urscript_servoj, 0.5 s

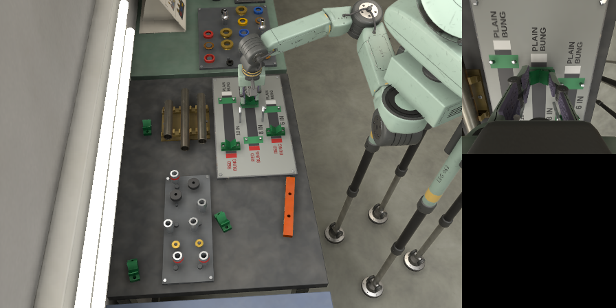R joints 114 106 -88 111 -84 90 -69, 460 -422 48, -7 -17 -98, -92 40 0, 34. Torso joints 618. Base. Camera 998 522 1165, -26 -54 -80, -89 45 -1
servoj([1.9821, 1.8504, -1.5347, 1.9450, -1.4721, 1.5691, -1.1956])
rq_move(183)
set_torso([0.618])
set_base([0.000, 0.000, 0.0000])

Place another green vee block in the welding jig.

servoj([1.9800, 1.8348, -1.5592, 1.9565, -1.4978, 1.5505, -1.1840])
rq_move(150)
set_base([0.000, 0.000, -0.0003])
